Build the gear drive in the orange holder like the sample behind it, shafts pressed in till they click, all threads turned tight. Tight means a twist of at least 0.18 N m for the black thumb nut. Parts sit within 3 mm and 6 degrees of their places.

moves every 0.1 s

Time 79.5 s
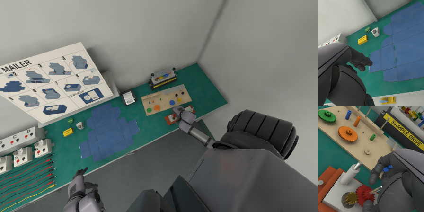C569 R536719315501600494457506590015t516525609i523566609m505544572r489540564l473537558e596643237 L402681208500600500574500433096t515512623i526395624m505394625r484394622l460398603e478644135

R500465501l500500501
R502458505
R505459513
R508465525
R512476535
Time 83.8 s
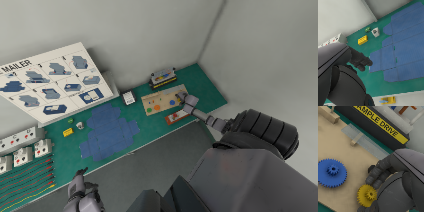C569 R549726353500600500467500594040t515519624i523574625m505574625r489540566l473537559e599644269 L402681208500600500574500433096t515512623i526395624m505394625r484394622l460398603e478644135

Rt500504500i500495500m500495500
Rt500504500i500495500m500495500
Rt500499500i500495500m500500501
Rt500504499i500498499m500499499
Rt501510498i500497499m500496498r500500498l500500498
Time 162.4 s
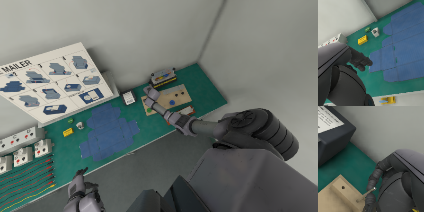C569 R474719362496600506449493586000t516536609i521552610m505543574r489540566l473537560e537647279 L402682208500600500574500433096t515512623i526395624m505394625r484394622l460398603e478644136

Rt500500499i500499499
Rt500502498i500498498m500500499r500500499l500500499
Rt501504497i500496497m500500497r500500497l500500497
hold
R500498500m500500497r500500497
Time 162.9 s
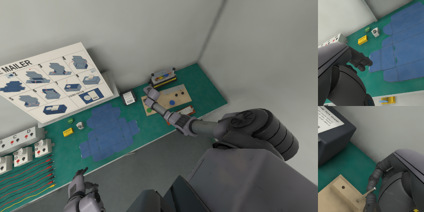C569 R474719362496600506449493586000t516537608i521552609m505543571r489540563l473537557e537647279 L402681208500600500574500433096t515512623i526395624m505394625r484394622l460398603e478644136

R500492500t501504499m500500497r500500497l500500498
R501483499t500502499i500498499m500500497l500500498
R509473496m500500497r500501498l500501498
R520466491500501500500t500502499
R534472484
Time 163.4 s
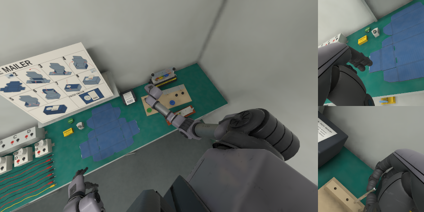C569 R478709360496600506449492586000t515537608i521551609m505543567r489541560l473538555e543650274 L402681208500600500574500433096t515512623i526395624m505394625r484394622l460398603e478644135

R544482479500502499500t501503499
R549489478i500497499r500500499
R550489477499502500500t501504499m500501499r500501499l500501499
R550489477499502500500i500496498m500501498r500501498l500501498
R550489477500502500500t501505498m500501498r500501498
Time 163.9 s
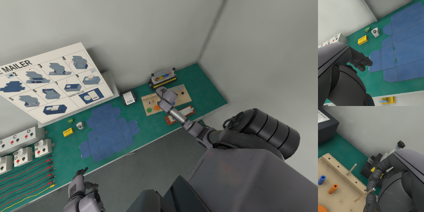C569 R502701349497600506452493588000t515537608i521551609m505544566r488542559l473539553e567653262 L402681208500600500574500433096t515512623i526395624m505394625r484394622l460398603e478644135

R549490478500502500500m500500498r500501498l500501498
R549489477500502500500t501505498i500495498m500500498r500501498
R548489477500502500500
R548489477499502500500
R549490478499502499500
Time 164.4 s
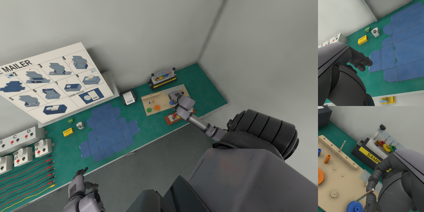C569 R527695337497600507455493589000t515537609i521551610m505544563r488543556l472540552e597645254 L402681208500600500574500433096t515512623i526395624m505394625r484394622l460398603e478644135

R550491478500502499500
R548495478
R546498478500501500500
R535500483
R523501489
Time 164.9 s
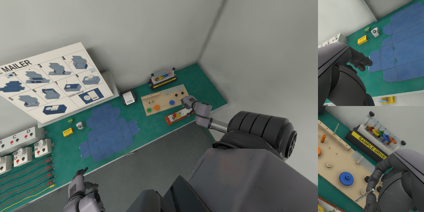C569 R551693326497600507457493590000t515537609i521551610m505544563r488543556l472540552e625624254 L402682208500600500574500433096t515512623i526395624m505394625r484394622l460398603e477644135

R511502495
hold
hold
hold
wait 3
R502505496497500501500
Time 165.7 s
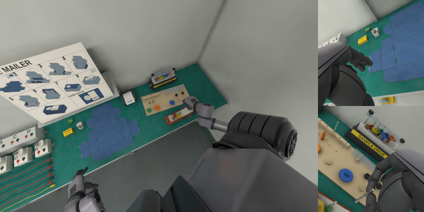C569 R553693325497600507457493590000t515537609i521551610m505544563r488543556l472540552e628621255 L402681208500600500574500433096t515512623i526395624m505394625r484394622l460398603e478644136

R504512492494500501500
R506519489491500501500
R506522488490500501500
R504524491493500501500
R502524495
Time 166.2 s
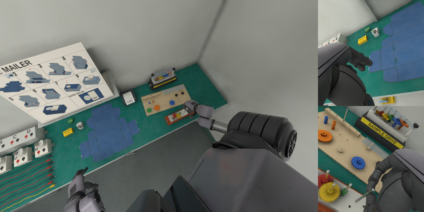C569 R555704320495600493457504590000t515537609i521551610m505544563r488543556l472540552e627622253 L402682208500600500574500433096t515512623i526395624m505394625r484394622l460398603e478644135

R500522498499500500500
R500518499
R500510501
hold
hold
R500500500
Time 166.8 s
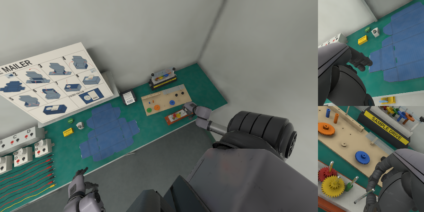C569 R555710320496600493457505590000t515537609i521551610m505544563r488543556l472540552e622627250 L402682208500600500574500433096t515512623i526395624m505394625r484394622l460398603e478644136

Rt502506497m500501499l500500499
hold
hold
hold
R500501500
R500504500
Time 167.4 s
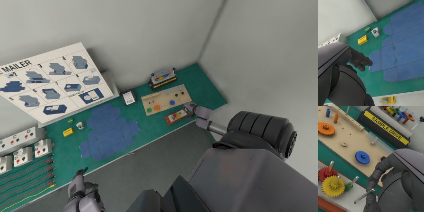C569 R555710320496600493457505590000t515537609i521551610m505545562r488543556l472540551e622627250 L402681208500600500574500433096t515512623i526395624m505394625r484394622l460398603e478644136

R500506500
R500506500
R501506500
R500506500
R500499500
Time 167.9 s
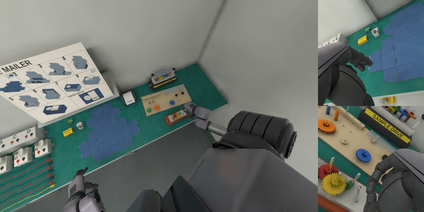C569 R555713320496600493457505590000t516539607i521549609m505545562r488543556l472540551e620629249 L402682208500600500574500433096t515512623i526395624m505394625r484394622l460398603e478644135

Rt501504499i500496498
R501497500
hold
hold
Rt501505498
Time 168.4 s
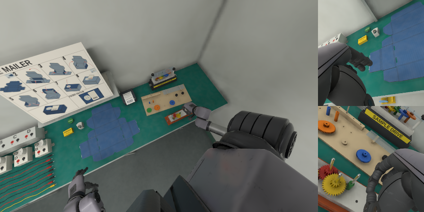C569 R555712319496600493457505590000t516539608i521549609m505545562r488543556l472540551e621628250 L402681208500600500574500433096t515512623i526395624m505394625r484394622l460398603e478644136

Rr500500499
Rt500503499i500497498
Rt500501499i500499499m500499502r500499501l500500502
Rm500499503r500499503l500499503
Rm500499504r500499504
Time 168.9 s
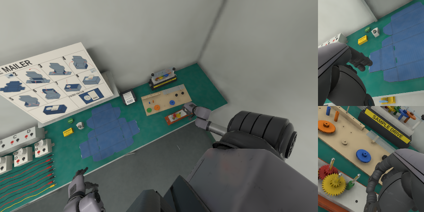C569 R555712319496600493457505590000t515539608i521550609m505545564r488542557l472540552e621628250 L402681208500600500574500433096t515512623i526395624m505394625r484394622l460398603e478644136

Rr500499503l500499502
Rm500500502
hold
Rm500500501
hold
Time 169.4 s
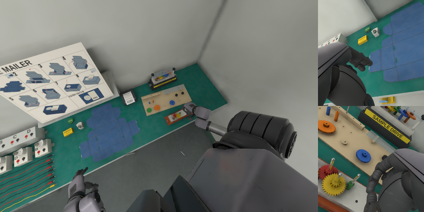C569 R555712320496600493457505590000t515539608i521550609m505544567r488541560l473539554e621628250 L402681208500600500574500433096t515512623i526395624m505394625r484394622l460398603e478644136

hold
hold
R500493500i500499499r500500501l500500501
R500484500500499500500t500498500i500503500m500499503r500499503l500499502
R500476500503496498500t500495500i501509500m500499505r500499505l500499504
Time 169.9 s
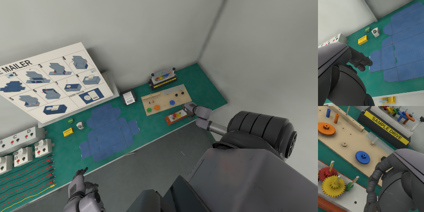C569 R555709319496600493457505590000t515539608i521550609m505544568r489541561l473539555e623626251 L402681208500600500574500433096t515512623i526395624m505394625r484394622l460398603e478644136

R500473499505493497500t500493501i501510500m500500506r500499505l500499504
R499476498505493497500
R500484499504494498500
R499492500l500500501
hold
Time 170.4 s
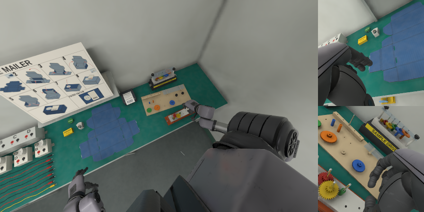C569 R555699319500600500448500586005t515532609i522560609m505544574r489540566l473538559e629620253 L402682208500600500574500433096t515512623i526395624m505394625r484394622l460398603e478644135

hold
hold
B497499500
B487495500
B473490500
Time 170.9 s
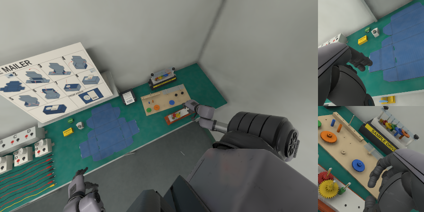C569 R555698318500600500448500586005t515532609i522560609m505544574r489540566l473538560e628619252 L402680207500600500574500433096t515512623i526395624m505394625r484394622l460398603e477643135

B459485500
B448481500
B443479500
R501500500 B442479500
B446481500
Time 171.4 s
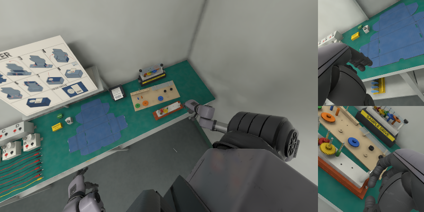C569 R558699320500600500448500585005t515532609i522560609m505544574r489540566l473538560e629620256 L405682208500600500575500433096t515512623i526395624m505394625r484394622l460398603e478644137

B452483500
B464487500
B477492500
hold
hold
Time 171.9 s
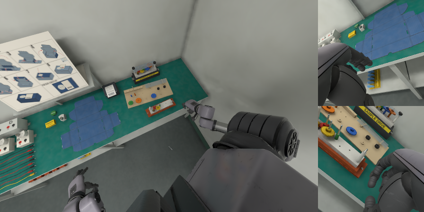C569 R556696318500600500449500586005t515532609i522560609m505544574r489540566l473538560e629617252 L402679208500600500574500433096t515512623i526395624m505394625r484394622l460398603e477641135

hold
hold
hold
hold
R500500498500497500500
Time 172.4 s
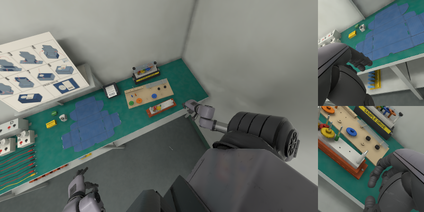C569 R554697318500600500449500586005t515532609i522560609m505544574r489540566l473538560e627618251 L400680208500600500574500432096t515512623i526395624m505394625r484394622l460398603e475642135

R500501494500493500500
R500502490500488500500
R499503486500485500500
R499503483500482500500
R498503483500481500500
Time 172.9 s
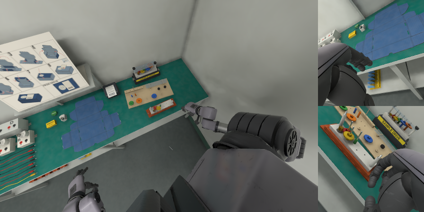C569 R554698312500600500430500571005t515532609i522560609m505544574r489540566l473538560e629615251 L400680208500600500574500432096t515512623i526395624m505394625r484394622l460398603e475642135

R498504483500480500500
R498504483500480500500
R498505481500481500500
R499506481500481500500
R499507480499481500500
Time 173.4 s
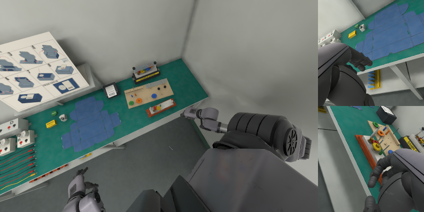C569 R553701302500600501410500543005t515532609i522560609m505544574r489540566l473538560e631612251 L400680208500600500574500432096t515512623i526395624m505394625r484394622l460398603e475642135

R498507481499481500500
R497509479500480500500
R497510478500480500500
R497512475500480500500
R497514474499481500500
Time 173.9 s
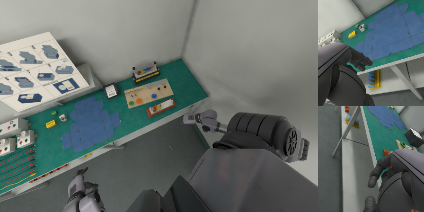C569 R551706291500600501400500509005t515532609i522560609m505544574r489540566l473538560e630614249 L400680209500600500574500432096t515512623i526395624m505394625r484394622l460398603e475642135

R496518472499481500500
R496520471500481500500
R495521469500480500500
R495521468499480500500
R495521469499480500500
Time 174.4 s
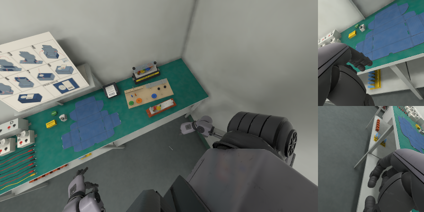C569 R549717275500600500403500475005t515532609i522560609m505544574r489540566l473538560e622622239 L400680208500600500574500432096t515512623i526395624m505394625r484394622l460398603e475642135

R495522470500481500500
R496522472500480500500
R495523474500481499500
R495530473500488499500
R495539469499495500500
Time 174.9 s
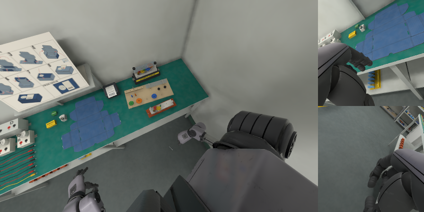C569 R546730261500600500414500450005t515532609i522560609m505544574r489540566l473538560e608631229 L400680208500600500574500432096t515512623i526395624m505394625r484394622l460398603e475642135

R495544469
R495545473
R495535481
R497525486
R499512493
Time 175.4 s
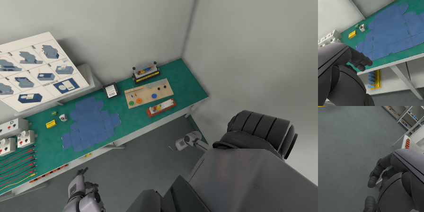C569 R544747250500600500414500449005t515532609i522560609m505544574r489540566l473538560e595637225 L400680208500600500574500432096t515512623i526395624m505394625r484394622l460398603e475642135

hold
hold
hold
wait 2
R501502500 L500502500
R500505500e500504499 L500505500e500505500
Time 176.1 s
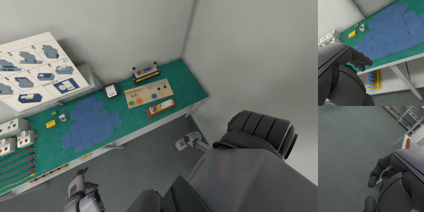C569 R544749249500600500414500449005t515532609i522560609m505544574r489540566l473538560e594638225 L400680208500600500574500432096t515512623i526395624m505394625r484394622l460398603e475642135

R500508501e500509499 L500508500e500509500
R500511501e500512498 L500511500e499513499
R500514500e500515499 L500514500e500515500
R500518500e500518499 L500518500e500518500
R500521500e499521499 L500522500e500521500
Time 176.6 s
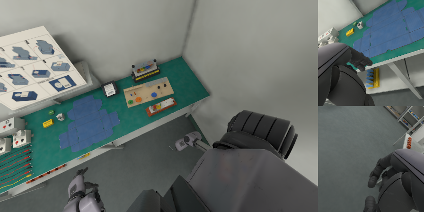C569 R542751253500600500415500448005t515532609i522560609m505544574r489540566l473538560e592639229 L398682209500600500575500434096t515512623i526395624m505394625r484394622l460398603e474643138

R500525500e499523500 L500525500e501523501
R500527500e497524502 L500527500e502523502
R500526500e498523501 L500525500e502522501
R500524500e499522500 L500523500e501522501
R500521500e500521499 L500521500e500521500
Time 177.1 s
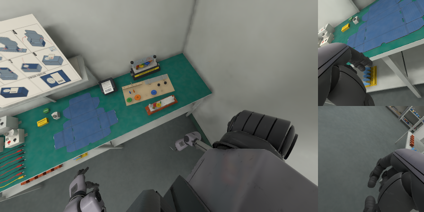C568 R544755256500600500414500449005t515532609i522560609m505544574r489540566l473538560e593642232 L399686214500600500574500433096t515512623i526395624m505394625r484394622l460398603e475646142

R500520500e500521499 L500521500e500521500
R500521500e500521499 L500521500e500522500
R500522500e500521499 L500521500e500522500
R500523500e499522500 L500523500e500522500
R500522500e500522499 L500522500e500522500
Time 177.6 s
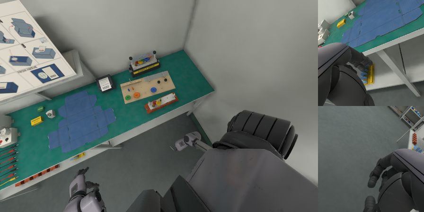C569 R549748250500600500414500449005t515532609i522560609m505544574r489540566l473538560e598636227 L405680209500600500574500432096t515512623i526395624m505394625r484394622l460398603e481641137

R500520500e501521499 L500521500e499522500
R500521500e500522499 L500521500e500522500
R500522500e500522499 L500522500e500522500
R500522500e500522499 L500521500e500522500
R500523500e500522500 L500522500e500522500
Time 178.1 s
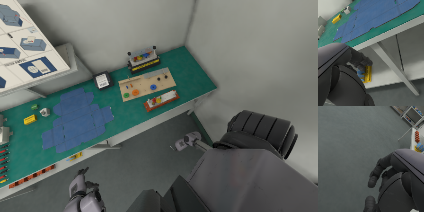C568 R546751255500600500415500448005t515532609i522560609m505544574r489540566l473538560e596639231 L402683212500600500575500433096t515512623i526395624m505394625r484394622l460398603e479644140

R500523500e500522500 L500523500e500522500
R500522501e500522499 L500522500e500522500
R500521501e501522499 L500521500e499522500
R500523500e500522499 L500523500e500523500
R500522500e500522499 L500523500e500523500
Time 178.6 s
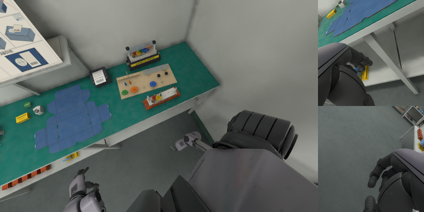C568 R544751253500600500414500449005t515532609i522560609m505544574r489540566l473538560e593638230 L400682212500600500574500433096t515512623i526395624m505394625r484394622l460398603e476642139

R500523500e499523500 L500524500e500523500
R500522500e500522499 L500522500e500522500
R500522500e500522499 L500521500e500522500
R500522500e500522499 L500522500e500522500
R501523500e499522500 L500523500e500522500
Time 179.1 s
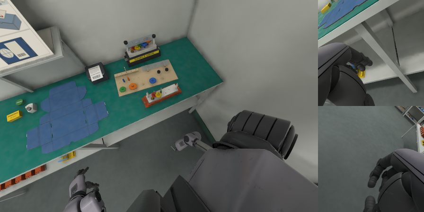C568 R546753254500600500415500447005t515532609i522560609m505544574r489540566l473538560e596640231 L402685210500600500575500434096t515512623i526395624m505394625r484394622l460398603e480644139

R500522500e500522499 L500522500e500522500
R500521500e500521499 L500521500e500522500
R500523500e500522499 L500523500e500523500
R500522500e500522499 L500522500e500522500
R500523500e499523500 L500523500e500523500
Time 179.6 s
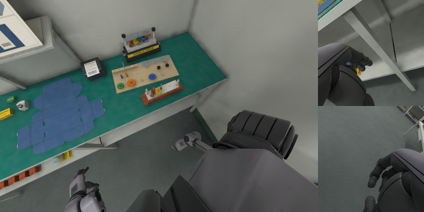C569 R544752249500600500414500449005t515532609i522560609m505544574r489540566l473538560e593639225 L399684208500600500574500432096t515512623i526395624m505394625r484394622l460398603e475643135

R500521500e500522499 L500521500e499522500
R500521500e500521499 L500521500e500522500
R500521500e500522499 L500521500e500522500
R500522500e500522499 L500522500e500522500
R500523500e499522499 L500522500e500522500
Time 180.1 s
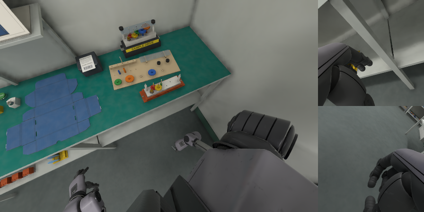C568 R545751251500600500414500449005t515532609i522560609m505544574r489540566l473538560e594638227 L401682210500600500574500433096t515512623i526395624m505394625r484394622l460398603e477642137

R500523500e499522500 L500523500e500522500
R500521500e500521499 L500521500e500522500
R500519500e501521498 L500519500e499522499
R501515500e503518496 L500515500e497520498
R500512500e502514497 L500512500e498515498
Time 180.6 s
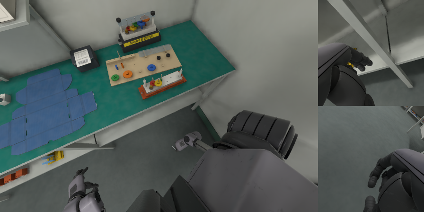C569 R547748256500600500415500448005t515532609i522560609m505544574r489540566l473538560e597637232 L403680213500600500575500433096t515512623i526395624m505394625r484394622l460398603e479641141

R500509500e500509499 L500509500e499510499
R500505500e499504500 L500505500e500504500
hold
hold
hold
R500501500 L500502500
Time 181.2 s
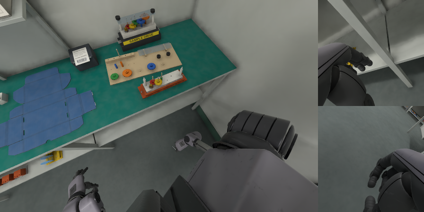C569 R541753247500600500414500449005t515532609i522560609m505544574r489540566l473538560e591642222 L396684206500600500574500432096t515512623i526395624m505394625r484394622l460398603e471646133

R500505500e499505499 L500505500e500505500
R500510500e499510499 L500510500e500510500
R500515500e500516499 L500515500e499516500
R500520500e500520499 L500520500e500520500
R500525500e498523501 L500524500e501523501
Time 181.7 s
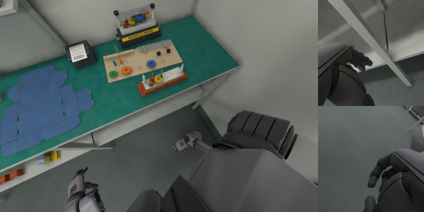C569 R545751248500600500414500449005t515532609i522560609m505544574r489540566l473538560e595639223 L400682207500600500574500433096t515512623i526395624m505394625r484394622l460398603e475643134

R500529501e496525503 L500529500e503524502
R500526501e497524502 L500527500e502523502
R500523500e499522500 L500523500e501522500
R500521500e500521499 L500520500e500521500
R500521499e500521499 L500520500e499521500
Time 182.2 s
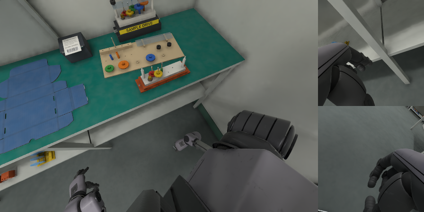C569 R544752248500600500414500448005t515532609i522560609m505544574r489540566l473538560e594639225 L400684205500600500574500433096t515512623i526395624m505394625r484394622l460398603e477643134

R500522500e500522499 L500522500e500522500
R500522500e500522499 L500522500e500522500
R500523500e499522500 L500523500e500522500
R500522500e500522499 L500522500e500522500
R500522500e500522499 L500522500e500522500
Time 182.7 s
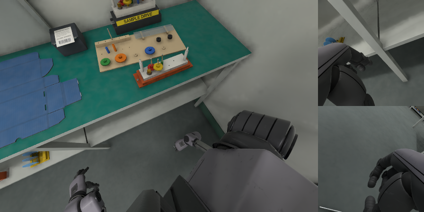C570 R548752248500600500415500447005t515532609i522560609m505544574r489540566l473538560e597639226 L404684204500600500575500434096t515512623i526395624m505394625r484394622l460398603e482643133

R500522500e500522499 L500522500e500522500
R500522500e500522499 L500522500e500522500
R500522500e500522499 L500522500e500522500
R500522500e500522499 L500522500e500522500
R500522500e500522499 L500522500e500522500
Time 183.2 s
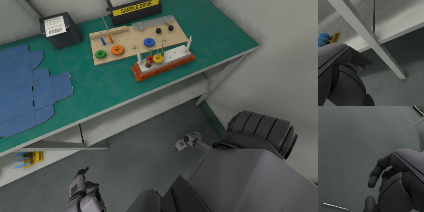C569 R542755248500600500414500450005t515532609i522560609m505544574r489540566l473538560e591642224 L398687207500600500573500432096t515512623i526395624m505394625r484394622l460398603e473647134

R500522500e500522499 L500522500e500522500
R500521500e500522499 L500522500e499522500
R500521500e500521499 L500521500e499522500
R500518500e501520498 L500518500e498521499
R500514500e503517497 L500514500e497519498
